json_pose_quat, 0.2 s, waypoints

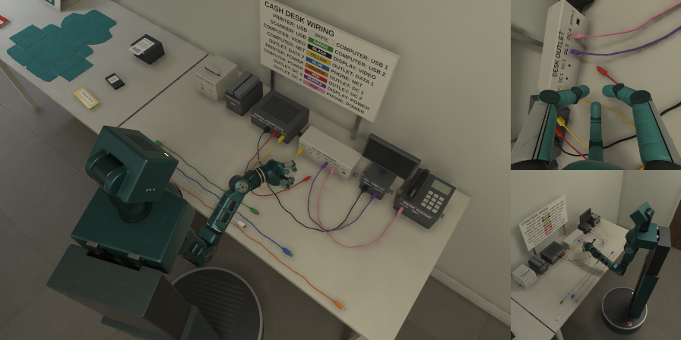R 528 -242 82, 53 -52 -67, -48 46 -74, 25, tips 0 -21 152, 18 10 152, -18 10 153. Base. Camera -212 -349 1292, 50 17 -85, 28 -96 -3
{"arm": {"position": [0.528, -0.242, 0.082], "rotation": [0.158, -0.358, 0.841, -0.374], "gripper": 0.025, "thumb": [0.000, -0.021, 0.152], "index": [0.018, 0.010, 0.152], "middle": [-0.018, 0.010, 0.153]}, "base": [0.000, 0.000, 0.000]}

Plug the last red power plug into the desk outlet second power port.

{"arm": {"position": [0.529, -0.242, 0.083], "rotation": [0.161, -0.364, 0.839, -0.372], "index": [0.018, 0.011, 0.152]}}
